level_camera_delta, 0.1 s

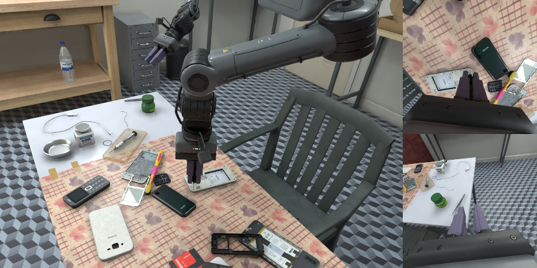R -176 459 1180, -58 58 -58, -71 0 71, 22. L 10 528 586, 0 100 0, -100 0 -3, 10. Base. Camera 579, 3 56 83, 100 -5 0

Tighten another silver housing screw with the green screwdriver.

R500500500500500500500 L500500500500442500490
